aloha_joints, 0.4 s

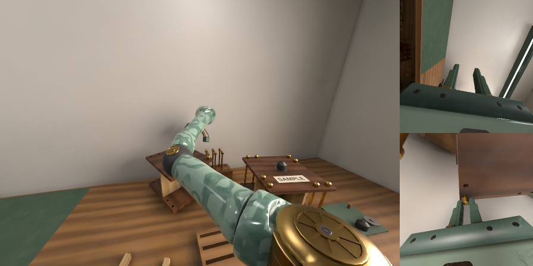R joints 106 15 70 72 93 124 65, 603 -625 975, 62 -3 -78, 5 100 0, 15. L joints 120 103 -107 97 -13 52 -19, 531 475 1007, 77 -63 0, 0 1 100, 34. Torso joints 170. Base. Head -60 18. Camera 194 -81 1245, 48 -83 -30, -87 -50 0
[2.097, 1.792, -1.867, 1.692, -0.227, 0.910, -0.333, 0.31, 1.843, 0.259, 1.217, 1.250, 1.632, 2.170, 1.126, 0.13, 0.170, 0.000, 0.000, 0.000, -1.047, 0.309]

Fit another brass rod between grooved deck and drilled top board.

[2.097, 1.792, -1.868, 1.692, -0.227, 0.911, -0.334, 0.31, 1.843, 0.260, 1.216, 1.250, 1.631, 2.170, 1.126, 0.27, 0.170, 0.000, 0.000, 0.000, -1.045, 0.309]
